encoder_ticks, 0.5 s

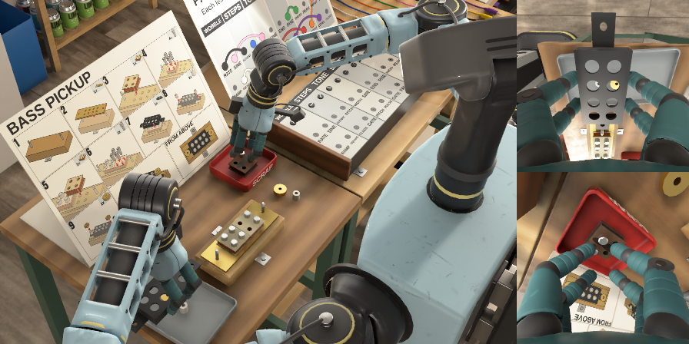R joints 86 51 -95 104 -99 69 106, 514 -170 58, 20 16 -97, -62 79 0, 16, tips 18 -16 131, 19 16 131, -19 16 131, -19 -16 131. L joints 77 58 -77 124 -95 95 65, 393 192 100, 0 0 -100, 100 1 0, 48, tips 19 32 130, 19 -32 131, -19 -32 131, -19 32 131. Torso joints 639. Base. Camera -73 584 1016, 40 -55 -73, -80 -60 1
3027,2626,971,3230,924,2831,3260,16,18,-16,131,19,16,131,-19,16,131,-19,-16,131,2924,2709,1173,3457,971,3132,2791,48,19,32,130,19,-32,131,-19,-32,131,-19,32,131,639,0,0,2048

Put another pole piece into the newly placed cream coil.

3010,2622,963,3225,906,2812,3263,16,18,-15,131,19,16,131,-19,15,131,-19,-15,131,2924,2708,1173,3457,971,3132,2791,33,19,21,128,19,-13,126,-19,-13,126,-19,13,126,639,0,0,2048
